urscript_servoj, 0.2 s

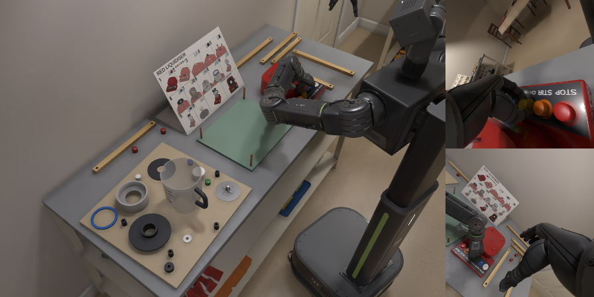R joints 145 52 -109 114 106 -72 41, 449 -155 1286, 0 0 -100, 94 35 0, 81, tips 13 -10 103, 18 89 104, 3 90 105, -11 90 102, -24 88 86. L joints 65 16 -78 77 96 -64 -74, 492 -66 906, 18 -10 -98, 53 85 1, 15, tips 13 -25 104, 21 -54 105, 6 -53 105, -8 -36 47, -18 -35 42. Torso joints 763. Base. Camera -378 1042 2051, 54 -40 -74, -61 -79 -1
servoj([2.5338, 0.9037, -1.9014, 1.9872, 1.8553, -1.2558, 0.7236]) # right
rq_move(0) # right
set_thumb([0.013, -0.010, 0.103]) # right
set_index([0.018, 0.089, 0.104]) # right
set_middle([0.003, 0.090, 0.105]) # right
set_ring([-0.011, 0.090, 0.102]) # right
set_little([-0.024, 0.088, 0.086]) # right
servoj([1.1353, 0.2727, -1.3666, 1.3463, 1.6723, -1.1161, -1.2905]) # left
rq_move(207) # left
set_thumb([0.013, -0.025, 0.104]) # left
set_index([0.021, -0.054, 0.105]) # left
set_middle([0.006, -0.053, 0.105]) # left
set_ring([-0.008, -0.036, 0.047]) # left
set_little([-0.018, -0.035, 0.042]) # left
set_torso([0.763])
set_base([0.000, 0.000, 0.0000])

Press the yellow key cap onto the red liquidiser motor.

servoj([1.1352, 0.2737, -1.3669, 1.3475, 1.6720, -1.1156, -1.2894]) # left
rq_move(253) # left
set_thumb([0.014, -0.037, 0.100]) # left
set_index([0.020, -0.047, 0.104]) # left
set_middle([0.005, -0.048, 0.103]) # left
set_base([0.000, 0.000, 0.0001])
